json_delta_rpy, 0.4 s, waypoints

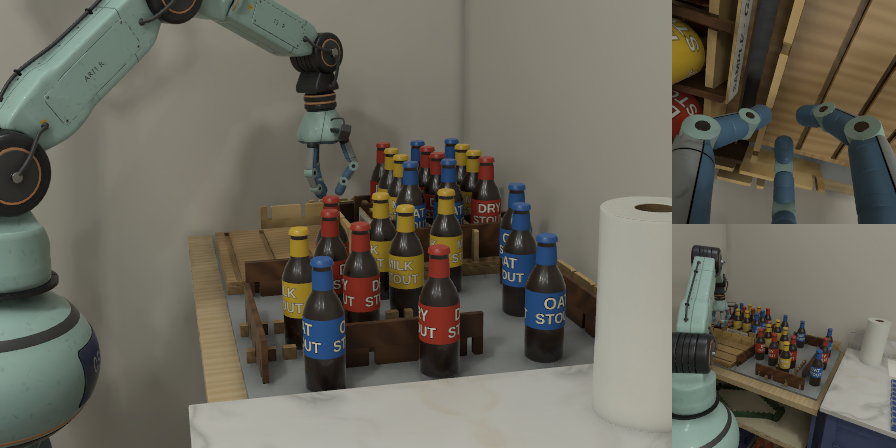R 522 329 131, 5 -2 -100, -97 23 -5, 25, tips 0 -21 146, 18 10 146, -18 10 146. Base. Camera 229 -1381 511, 17 95 -25, 98 -18 -3

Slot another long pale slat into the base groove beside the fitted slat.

{"arm": {"position": {"x": -29.6, "y": 66.9, "z": 8.0}, "rotation": {"roll": 3.6, "pitch": -1.6, "yaw": -38.5}, "grip": 0.17, "thumb": {"thumb_x": 0.0, "thumb_y": 0.2, "thumb_z": -0.1}, "index": {"index_x": -0.7, "index_y": 0.4, "index_z": 0.1}, "middle": {"middle_x": -0.4, "middle_y": 0.1, "middle_z": 0.1}}}
